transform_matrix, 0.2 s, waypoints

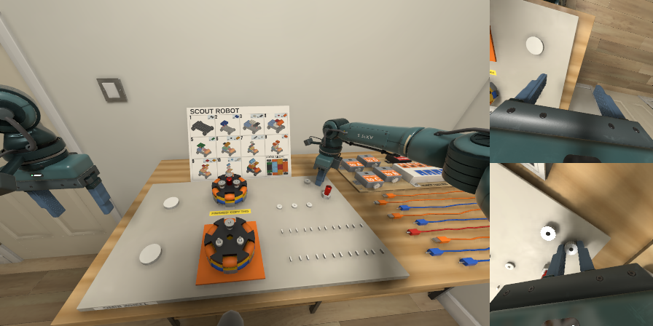R 594 -330 33, 0 0 -100, 72 -70 0, 22. L 385 323 158, 0 0 -100, -1 100 0, 90. Base. Head -4 32. Camera 119 -6 425, 84 -6 -53, -7 -100 0
right matrix: 0.698 0.716 -0.002 0.594 0.716 -0.698 0.000 -0.330 -0.002 -0.001 -1.000 0.033; gripper: 0.022
left matrix: -1.000 -0.012 0.004 0.385 -0.012 1.000 0.002 0.323 -0.004 0.002 -1.000 0.158; gripper: 0.090
base: 0.000 0.000 0.000
head: -0.069 0.561

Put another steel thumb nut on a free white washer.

right matrix: 0.692 0.722 -0.002 0.594 0.722 -0.692 0.000 -0.329 -0.002 -0.001 -1.000 0.044; gripper: 0.013
head: -0.067 0.564
